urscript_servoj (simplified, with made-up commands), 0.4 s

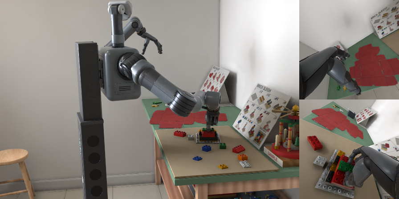R joints 32 56 -54 115 64 -49 -1, 501 -89 66, -7 4 -100, 52 85 0, 14, tips 17 24 108, 26 66 109, 6 44 68, -13 41 60. L joints -28 73 70 126 93 -97 15, 363 486 447, 0 0 -100, -100 0 0, 96, tips 17 13 122, 29 -106 123, 6 -107 125, -18 -107 121. Torso joints 678. Base. Camera -284 -1769 629, 26 94 -21, 96 -27 -3
right: servoj([0.5589, 0.9814, -0.9352, 2.0052, 1.1109, -0.8482, -0.0184])
right: rq_move(217)
right: set_thumb([0.017, 0.024, 0.108])
right: set_index([0.026, 0.066, 0.109])
right: set_middle([0.006, 0.044, 0.068])
right: set_ring([-0.013, 0.041, 0.060])
left: servoj([-0.4913, 1.2741, 1.2268, 2.1909, 1.6267, -1.6877, 0.2650])
left: rq_move(0)
left: set_thumb([0.017, 0.013, 0.122])
left: set_index([0.029, -0.106, 0.123])
left: set_middle([0.006, -0.107, 0.125])
left: set_ring([-0.018, -0.107, 0.121])
set_torso([0.678])
set_base([0.000, 0.000, 0.0000])

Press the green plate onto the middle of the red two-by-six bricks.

right: servoj([0.5612, 0.9875, -0.9296, 2.0136, 1.1155, -0.8538, -0.0147])
right: rq_move(221)
right: set_thumb([0.017, 0.027, 0.108])
right: set_index([0.026, 0.063, 0.109])
right: set_middle([0.006, 0.044, 0.075])
right: set_ring([-0.013, 0.040, 0.067])
set_base([0.000, 0.000, 0.0002])
